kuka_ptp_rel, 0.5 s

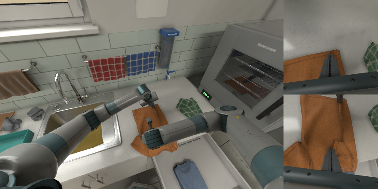R joints 63 16 -108 124 33 -101 100, 451 -37 938, 44 -11 -89, 17 -96 20, 2. L joints 47 15 -58 84 39 -74 78, 702 -1 937, 34 -27 -90, 34 -86 39, 2. Torso joints 901. Base. Head 8 45. Camera 137 12 1628, 70 10 -71, 14 -99 0

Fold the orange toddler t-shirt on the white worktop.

R: PTP_REL {A1 -0.02, A2 0.18, A3 0.01, A4 0.03, A5 -0.08, A6 0.09, A7 -0.11}
R: GRIP(0.0)
L: PTP_REL {A1 0.04, A2 -0.20, A3 -0.03, A4 -0.23, A5 -0.07, A6 0.05, A7 0.00}
L: GRIP(0.0)
